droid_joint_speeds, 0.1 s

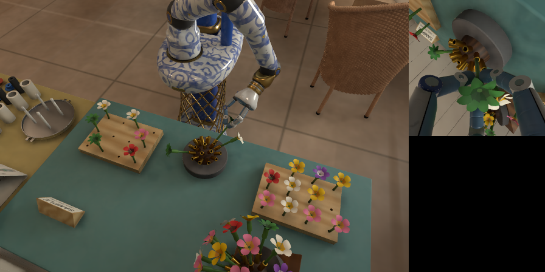R joints -51 52 31 118 -83 83 59, 335 292 114, 76 -36 -54, 24 93 -27, 9, tips 0 -12 144, 12 6 146, -11 6 145. Torso joints 565. Base. Camera 931 430 867, -55 -22 -81, -35 94 -1

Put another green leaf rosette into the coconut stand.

[0.05, 0.05, -0.08, 0.02, -0.11, -0.07, 0.04, 1.00, 0.000, 0.000, 0.000, 0.000, 0.000, 0.000, 0.000, 0.000, 0.000, 0.000, 0.000, 0.000, 0.00]
